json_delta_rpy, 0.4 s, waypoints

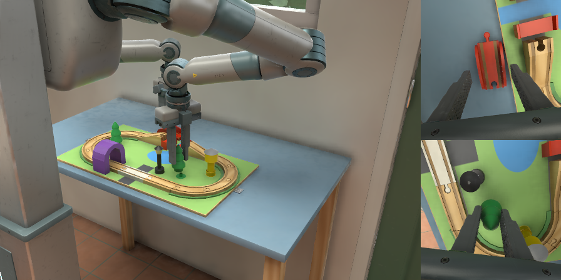R 351 -108 70, 0 1 -100, 94 -35 0, 32. L 582 90 58, -1 0 -100, -100 8 1, 67. Base. Camera -573 -768 678, 77 46 -43, 52 -85 2

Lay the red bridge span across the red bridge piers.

{"right": {"position": {"x": 0.8, "y": -6.9, "z": -5.4}, "rotation": {"roll": 0.0, "pitch": 0.1, "yaw": 0.5}, "grip": 0.00}, "left": {"position": {"x": -2.0, "y": -0.6, "z": -29.8}, "rotation": {"roll": -0.3, "pitch": -0.8, "yaw": -0.4}}, "base": {"forward": 0.2, "left": 0.0, "turn_left": 0.0}}
